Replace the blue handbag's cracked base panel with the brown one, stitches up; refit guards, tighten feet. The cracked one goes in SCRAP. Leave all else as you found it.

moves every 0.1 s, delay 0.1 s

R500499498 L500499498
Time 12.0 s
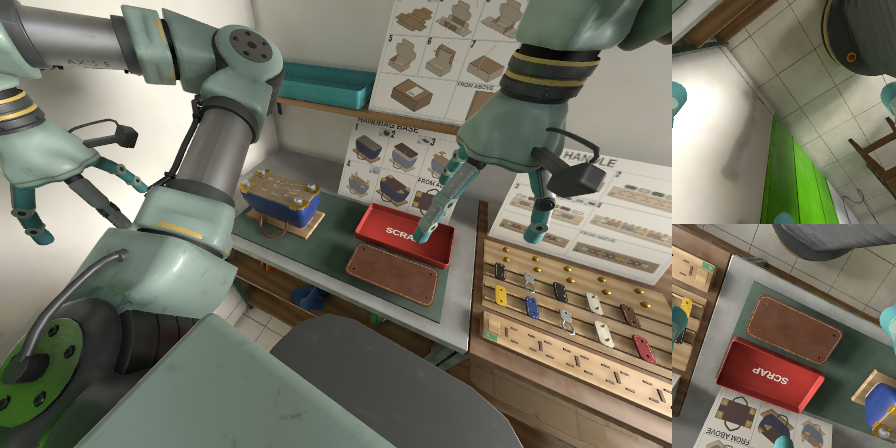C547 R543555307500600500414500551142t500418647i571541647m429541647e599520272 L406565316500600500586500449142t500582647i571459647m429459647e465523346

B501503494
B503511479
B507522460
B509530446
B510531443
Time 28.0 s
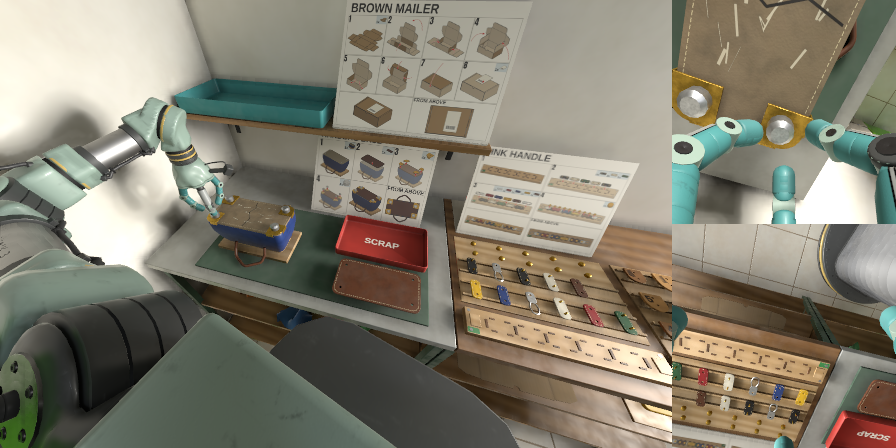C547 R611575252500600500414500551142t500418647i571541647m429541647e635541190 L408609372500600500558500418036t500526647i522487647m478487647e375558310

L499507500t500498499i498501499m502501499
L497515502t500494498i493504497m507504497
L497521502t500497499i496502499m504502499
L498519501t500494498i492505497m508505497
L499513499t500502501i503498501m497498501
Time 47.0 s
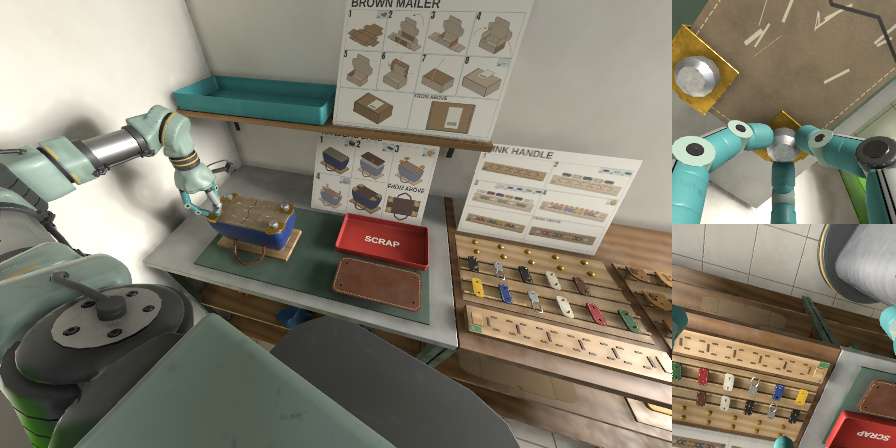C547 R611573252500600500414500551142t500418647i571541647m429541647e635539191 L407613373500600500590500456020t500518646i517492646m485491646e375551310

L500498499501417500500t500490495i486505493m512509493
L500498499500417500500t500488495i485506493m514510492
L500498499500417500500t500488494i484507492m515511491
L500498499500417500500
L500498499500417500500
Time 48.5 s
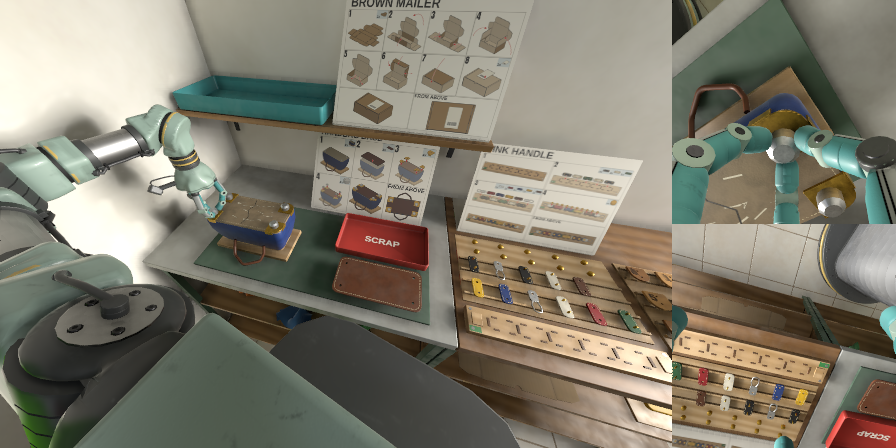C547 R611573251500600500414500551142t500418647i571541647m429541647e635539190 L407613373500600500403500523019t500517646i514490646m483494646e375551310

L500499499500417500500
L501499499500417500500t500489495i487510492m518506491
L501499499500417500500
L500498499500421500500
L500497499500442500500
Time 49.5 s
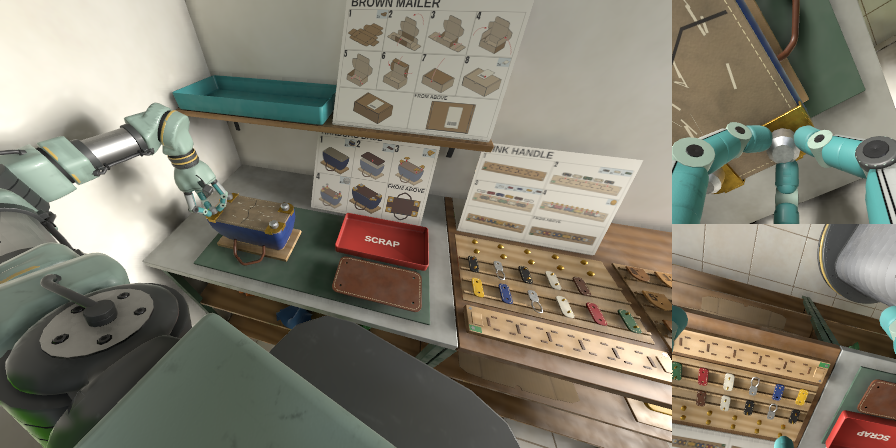C547 R611573252500600500414500551142t500418647i571541647m429541647e635539190 L407612373501600500473500404019t500517646i516490646m484493646e375552310

Li490507495
hold
L501492497500503500500
L504481496500508500500i488506494m511503495
L516475490500522500500
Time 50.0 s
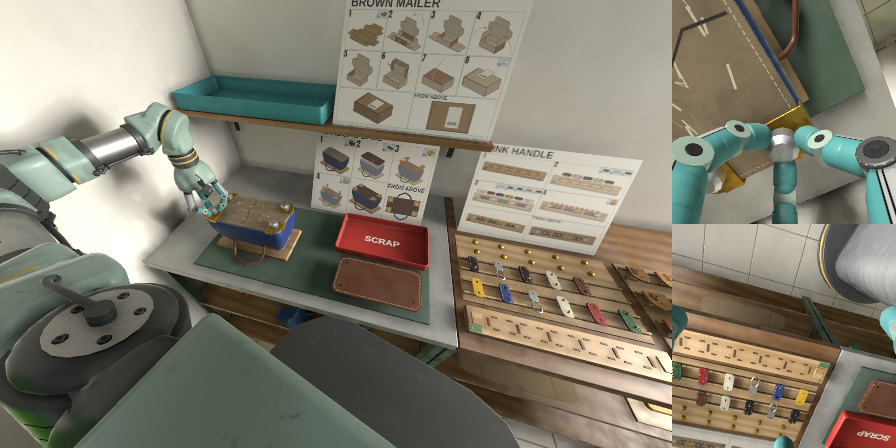C547 R611573252500600500414500551142t500418647i571541647m429541647e635539190 L407611373501600500471500404020t500517646i517491646m485492646e375552310

L536477479500539500500
L556485469500556500500
L570492461500568500500
L576497457500574500500
L578498455500576500500t500492497i487507494m512504495
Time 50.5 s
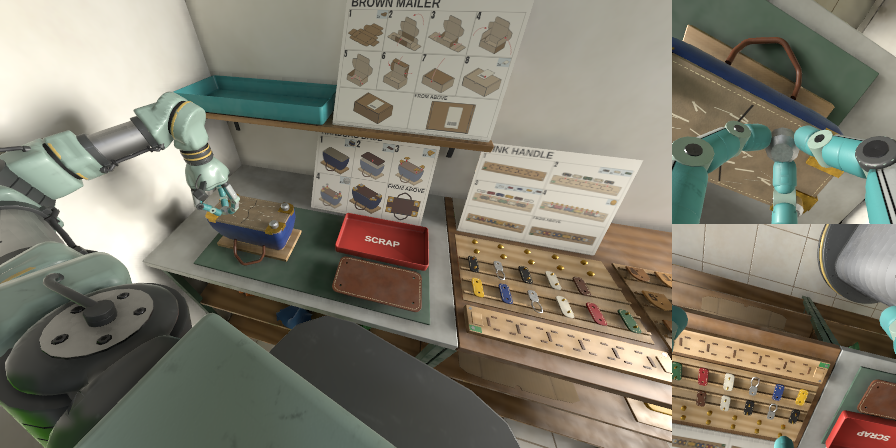C547 R611573252500600500414500551142t500418647i571541647m429541647e635539191 L424604363500600500421500439020t500517646i517490646m485492646e376551311

Re500500501 L579499455500576500500t500491496i486508492m514505494e527511536
L579499455500576500500t500489495i484509491m515506493
L579499455499577500500t500491496i486508492m514505494
L579498455499577500500t500490495i484509491m515506492
L579499455499577500500t500493497i488507494m511503495
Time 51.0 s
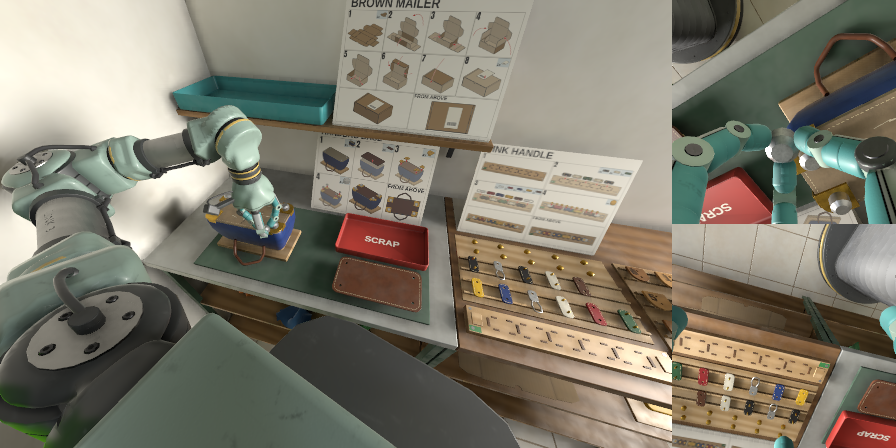C547 R611573252500600500414500551142t500418647i571541647m429541647e635539191 L455605346499600500407499537019t500517646i517491646m485492646e387556325

L579501455499577499500e574504553
L571514458499577499500e575507545
L559534465499576499500t500492497i487507494m512504495
L541557475500574499500t500491496i485508493m514505494
L522574485500571499500t500490495i484509491m515505493
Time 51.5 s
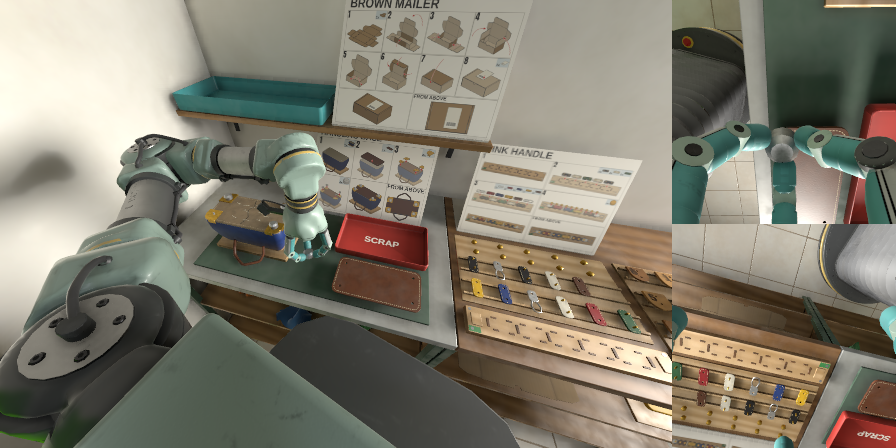C547 R611573251500600500414500551142t500418647i571541647m429541647e634539190 L485613329499600500496500600019t500517646i517490646m485492646e417561346

L509580493500558499500t500489495i483510490m516506492
L500578497500537499500
L498567499
L498551499
L499534500
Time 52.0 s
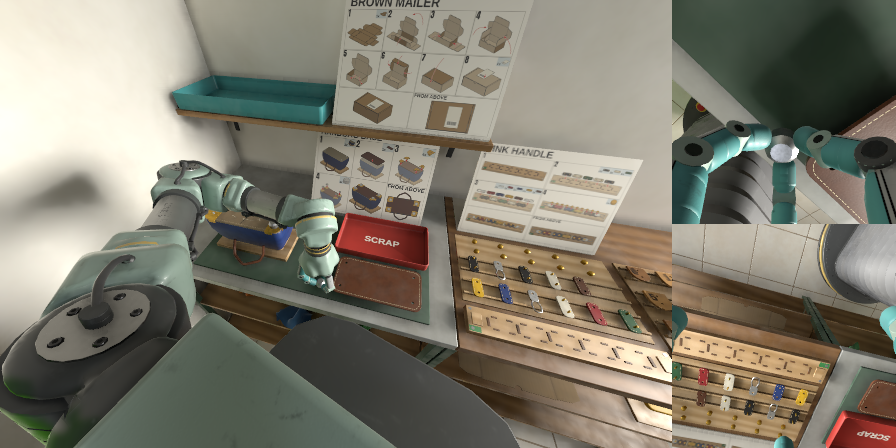C547 R611573251500600500414500551142t500418647i571541647m429541647e634539190 L487640327500600500546500589019t500516646i517491646m485492646e420572345

hold
L499507500500500500500t500494497i488506494m511503495
L499501499
L499499499i487506493
Li487506494
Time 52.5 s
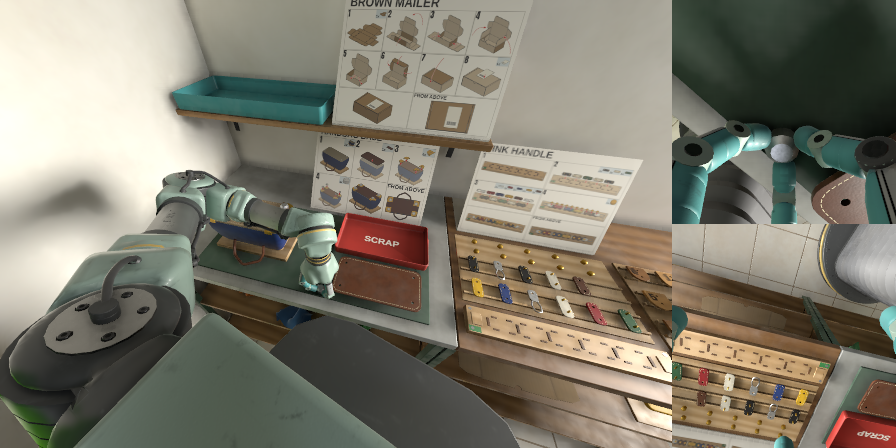C547 R611573251500600500414500551142t500418647i571541647m429541647e634539190 L487646327500600500546500589020t500517646i517491646m485492646e420577344

hold
hold
L499499500
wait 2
L499499500t500497499i493504497m506502498
Lt500501500i500501500m501500500
Lt500501500i501499500m499499500
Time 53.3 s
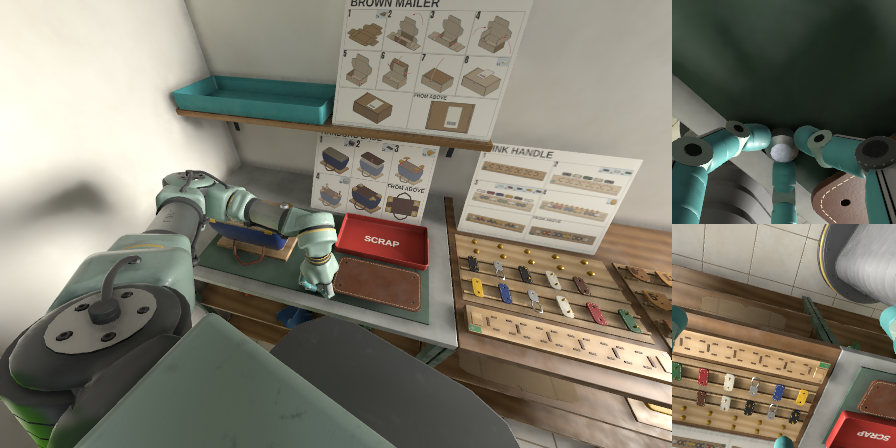C547 R611573251500600500414500551142t500418647i571541647m429541647e634539190 L487646328500600500546500589020t500517646i517490646m485491646e420577344

Lt500502500i502498500m498498500
Lt500503500i503498500m497498500
Lt500503500m497498500
Li501499500
Lm498499500
Li499500500m498499500
hold
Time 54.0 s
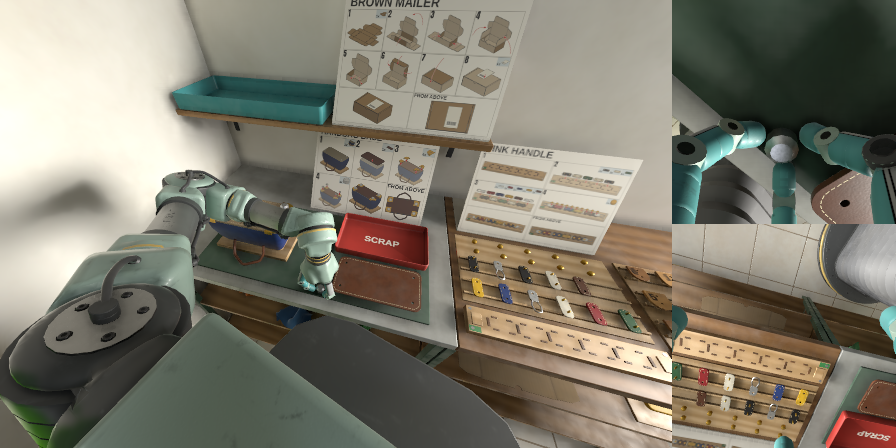C547 R611573251500600500414500551142t500418647i571541647m429541647e634539190 L487646328500600500546500589029t500522646i520488646m481489646e420577344

L499498499m499500500
L499496500
L499488500t500503500i502499500m498498500
L499477500
L499461499t500503500i502499500m498498500
L499444499500502500500
L499430499500510500500
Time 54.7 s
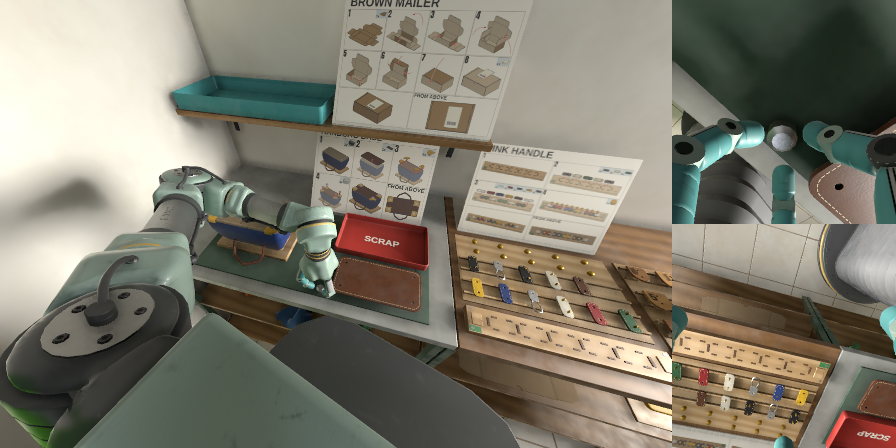C547 R611573251500600500414500551142t500418647i571541647m429541647e634539190 L487641328500600500546500589034t500525646i522487646m478487646e419574344

L499420500500522500500i501500500
L491420507500534500500
L477428517500541500500t500501500
L460446531500543500500
L446468542500544500500
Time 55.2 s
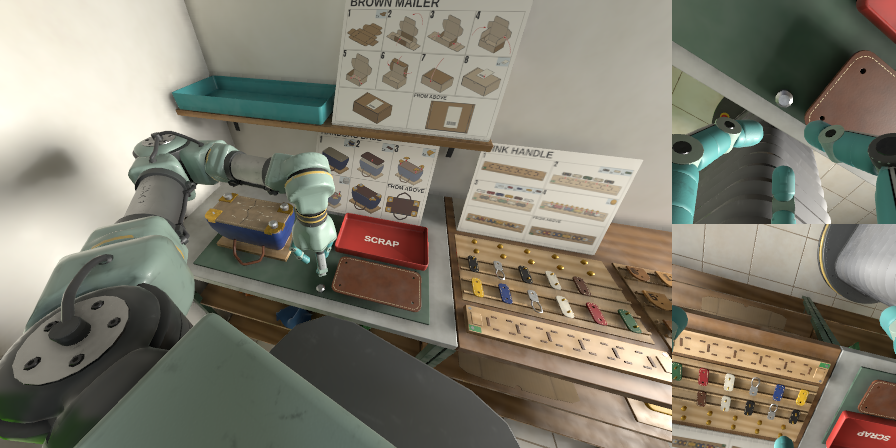C547 R611573251500600500414500551142t500418647i571541647m429541647e634539190 L485612330500600500570500571036t500526646i523487646m478487646e417556346

L437485550500544500500
L432495554500545500500
L431498555500545500500
L431500555500546500500
L432500555501546501500
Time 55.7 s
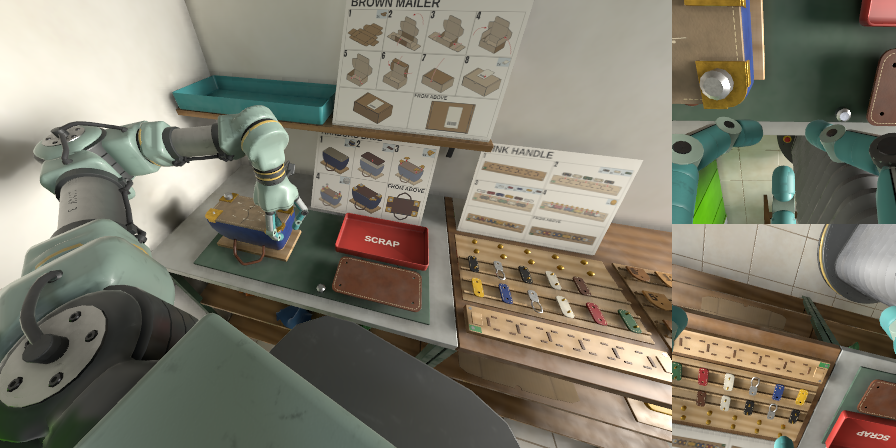C547 R611573251500600500414500551142t500418647i571541647m429541647e635539190 L460604351501600500599499514036t500526646i523487646m478487646e391550329

L432500554501546501500
L432499554501545501500
L432499554501545500500
L433499554501544500500
L435499552501544500500
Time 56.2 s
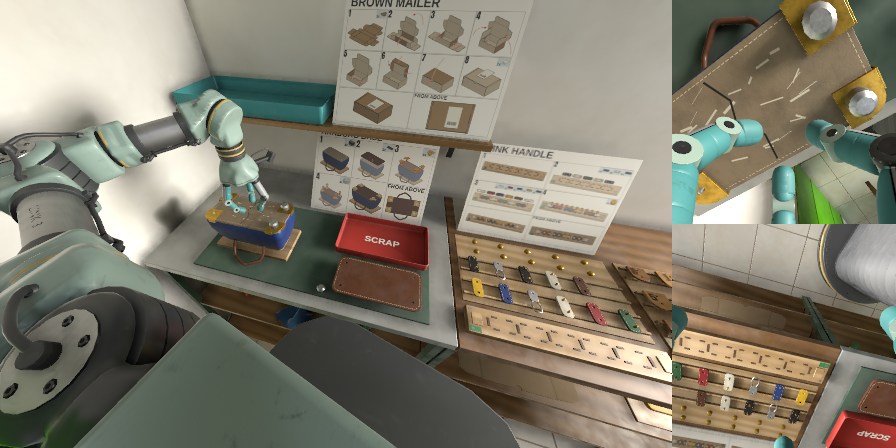C547 R611573251500600500414500551142t500418647i571541647m429541647e635539190 L436605371500600500592499461036t500526646i523487646m478487646e385551323

L441499546501540501500
L451499539501534501500e510494510
L465498528501524501500e510493510
L480498516501514501500
hold
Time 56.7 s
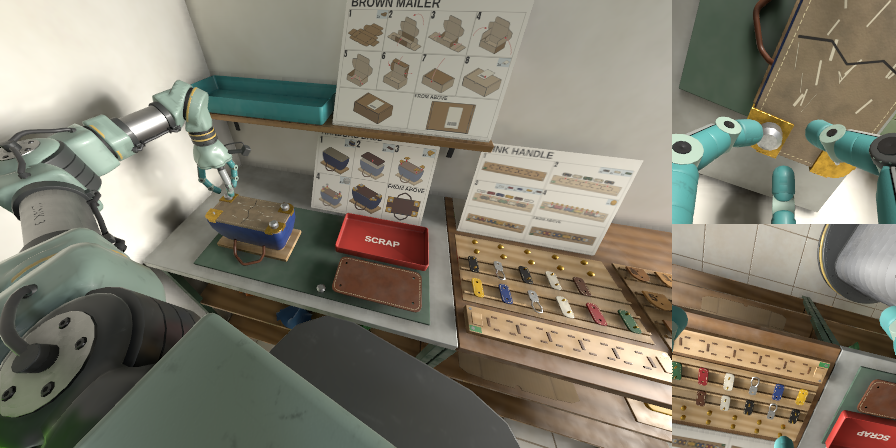C547 R611573251500600500414500551142t500418647i571541647m429541647e635539190 L413605390501600500560499420036t500526646i523487646m478487646e387550325

hold
L500498499500501500500
hold
hold
hold
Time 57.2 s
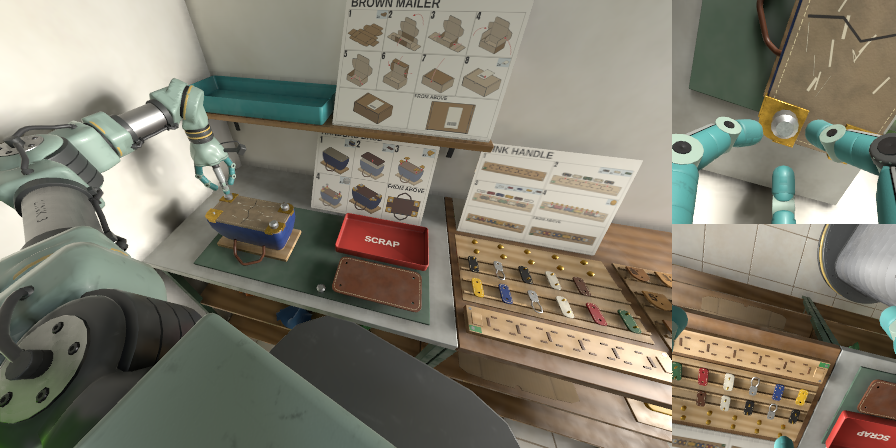C547 R611573251500600500414500551142t500418647i571541647m429541647e635539190 L412605391500600500557500418036t500526646i523487646m478487646e387550325

L501507499t500498500i499501500m501501500e501497501
L501515498i496502499m504503499
L500521498i498501500m502502500
L500522498t500496500i496502500m503502500
L500515499m503502501
L500507499t500496500i496502500m503502500
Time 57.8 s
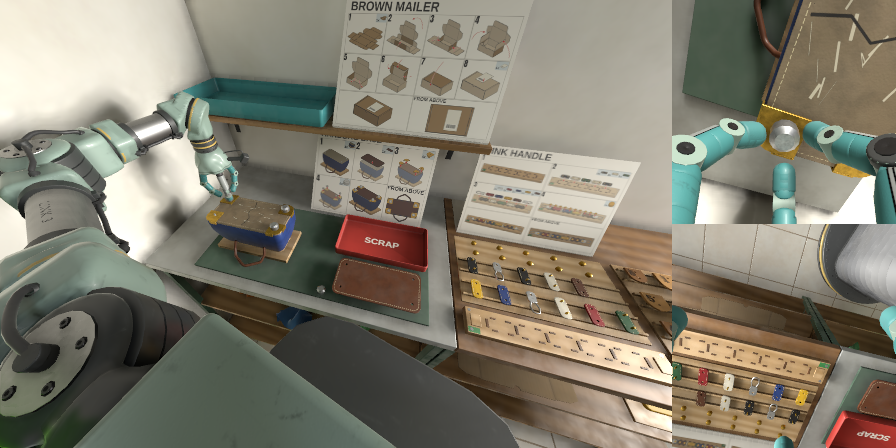C547 R611575251500600500414500551142t500418647i571541647m429541647e635540190 L412612391500600500557500418030t500524646i520488646m480489646e387551325

Lt500496500i496502500m504502500
Lt500496500i496502500m505502500
Lt500501500i496502500m504502500
Lt500498499i497502498m503502498
L500499499t500492497i491506495m509506495
Lt500487494i485509491m515509491
L501499498t500487494i484509491m515509491
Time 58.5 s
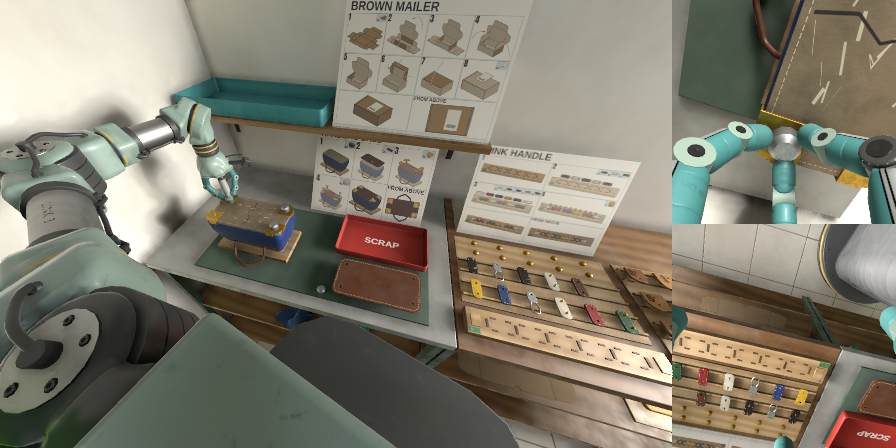C547 R611575251500600500414500551142t500418647i571541647m429541647e635540190 L412615391500600500557500418020t500519646i515491646m485491646e387552325

hold
Li485508492
Lt500489495
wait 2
L501498498500475500500
L501498498500450500500
L501498498500428500500
L501498498500420500500
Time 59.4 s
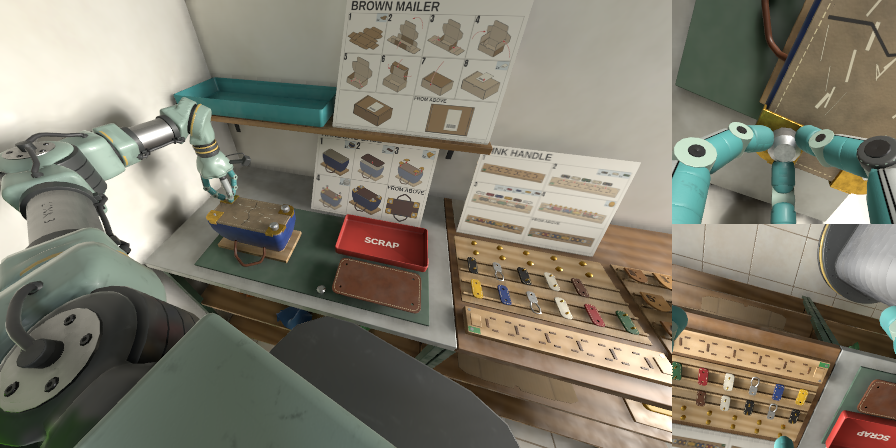C547 R611575251500600500414500551142t500418647i571541647m429541647e635540190 L412615391500600500571500430019t500518646i515491646m485491646e387552325

L501498499500418501500
L501498499500417501500
L501498499500417501500
L501498499501417500500m514511491
L501498499501417500500
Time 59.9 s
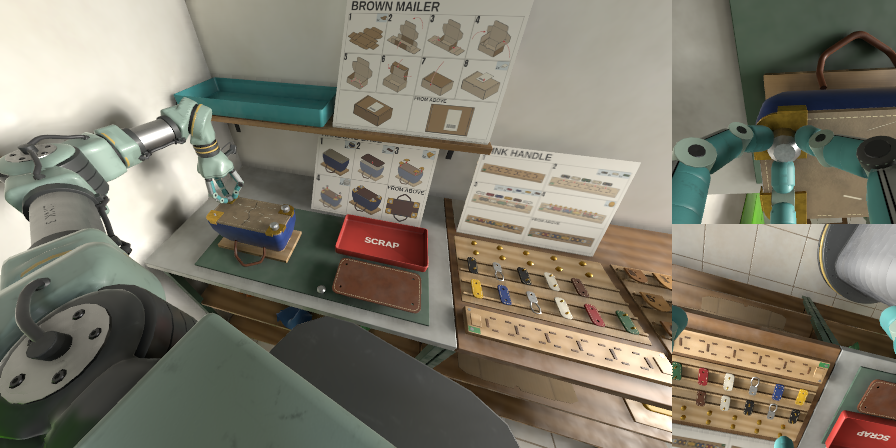C547 R611575251500600500414500551142t500418647i571541647m429541647e635540190 L412615391500600500595500531019t500518646i515491646m486491646e387553325

L501498499501417500500e501500501
L501498499500417500500
L501498499500417500500
L500498499500417500500
L500498499500417500500
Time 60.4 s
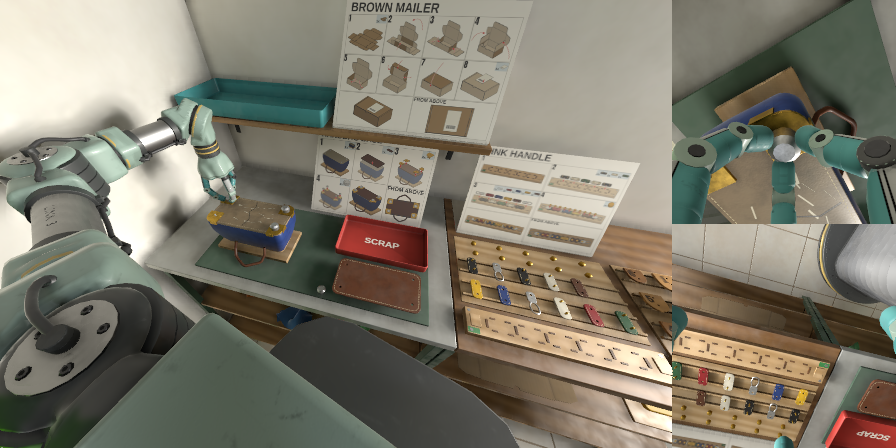C547 R611575252500600500414500551142t500418647i571541647m429541647e635540190 L412615391500600500513500599019t500518646i515491646m485491646e387554325

L500498499500417500500
L500498499500416500500
L500499499500416500500
Re500500500 L500498499500417500500e502499503
L500498499500417500500
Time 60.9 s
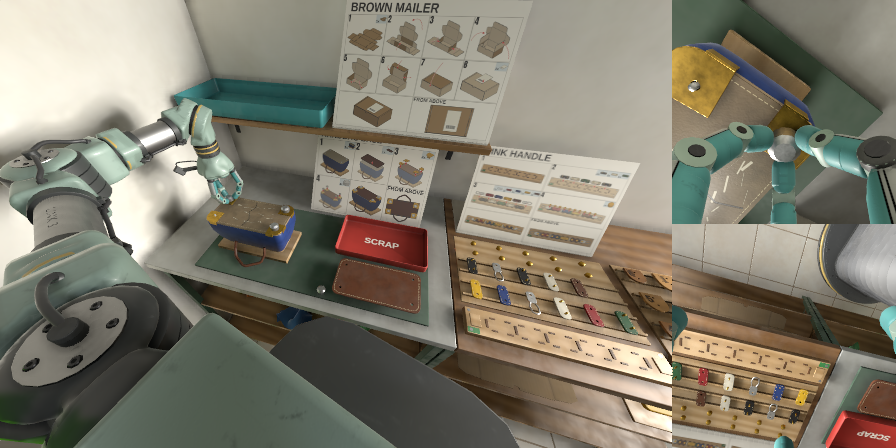C547 R611575251500600500414500551142t500418647i571541647m429541647e635540190 L412615391500600500416500555019t500518646i515491646m485491646e387555325

L500498499500417500500
L500498499500417500500
L500499499500417500500
L500498499500417500500
L500498499500425500500t500492497i488506494m511508494
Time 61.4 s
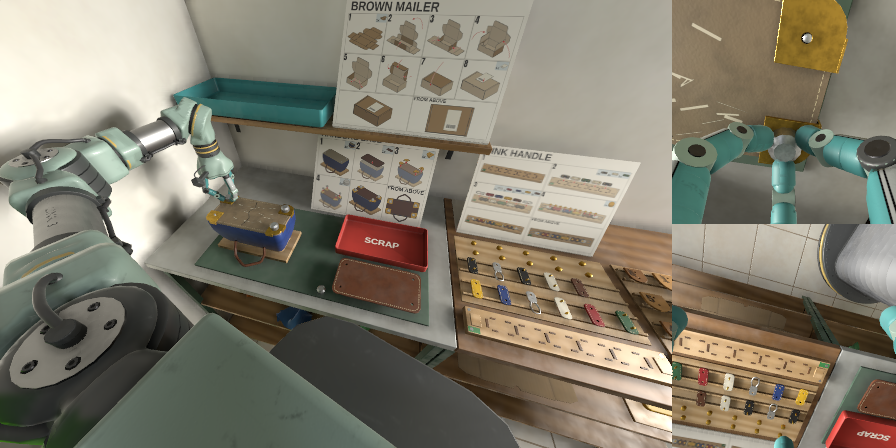C547 R611575251500600500414500551142t500418647i571541647m429541647e635540190 L412615391500600500414500449019t500518646i515491646m485491646e387555325

L500498498500466500500t500497499i496502498m504503498
L500498498500515500500t500501500i501500500m499500500
L500498498500556500500t500502500i502499500m498499500
L500498498500575500500t500503500i503499500m498498500
L500498499500581500500t500504500i503498500m497498500
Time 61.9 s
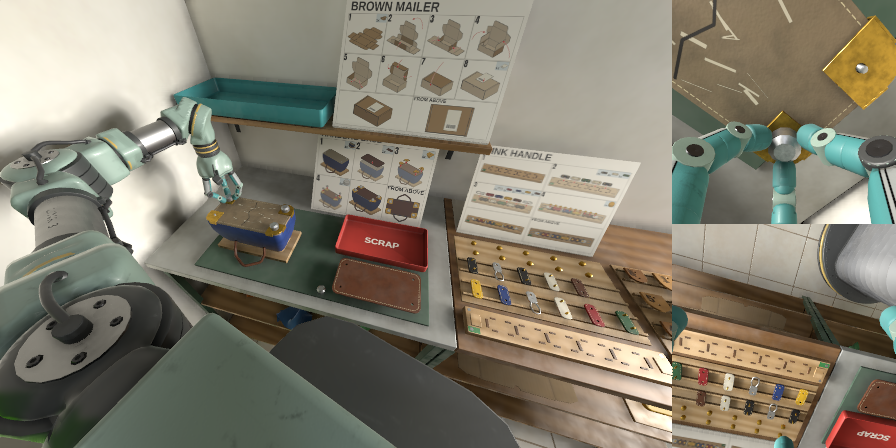C547 R611575251500600500414500551142t500418647i571541647m429541647e635540190 L412615391500600500437500423023t500520646i516490646m483491647e387555325

L500498499500582500500t500502500i503499500
Re500500502 L500498499500583500500t500501500i503498500m497498500e502495502
L501498499500583500500t500501500
L501498499500583500500m498499500
L500498499500583500500t500502500
